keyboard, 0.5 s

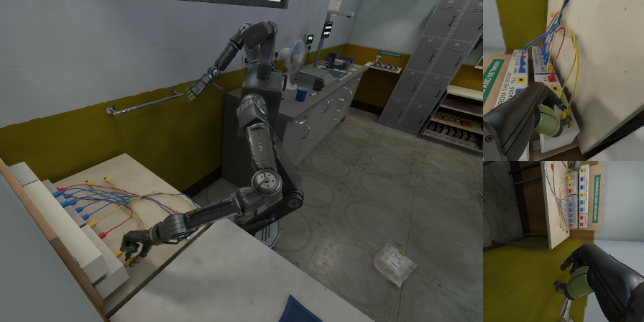R -273 515 1276, -66 73 16, -22 1 -98, 13, tips 15 27 125, 15 67 125, 6 44 74, -10 40 66, -22 39 59. L -299 706 376, -42 74 -52, 77 0 -64, 3, tips 16 -34 124, 16 -59 125, 7 -45 62, -10 -43 56, -22 -42 50. Base. Camera 763, 5 59 80, 100 -9 0

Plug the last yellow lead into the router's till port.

R> x1 L> a2 r1 s2 x2 thumb 2 -16 -9 index 4 14 -9
